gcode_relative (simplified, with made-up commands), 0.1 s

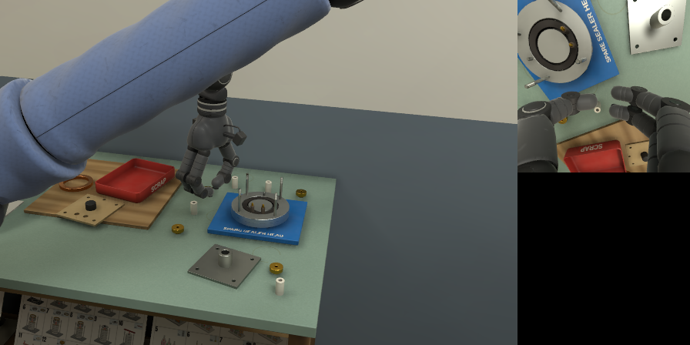R 423 -599 88, -1 3 -100, -66 75 2, 18, tips 0 -21 158, 15 20 160, -15 19 160. Base. Camera -600 -508 620, 89 -17 -43, -17 -98 4

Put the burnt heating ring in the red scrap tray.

G91 G1 X-6.6 Y-21.5 Z0.0 A-0.2 B0.2 C6.0 S17.7
